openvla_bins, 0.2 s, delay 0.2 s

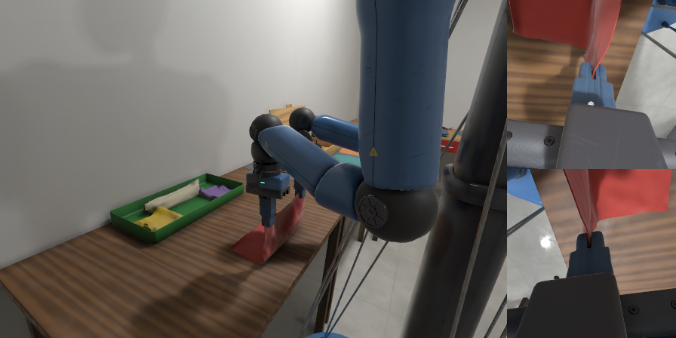R 145 76 824, 2 96 27, -84 -13 52, 3. L 37 128 660, 3 96 28, 84 13 -52, 2. Base. Camera 456, 4 -95 -32

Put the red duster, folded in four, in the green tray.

124 129 132 126 129 125 13 124 128 132 125 129 124 10 128 128 128
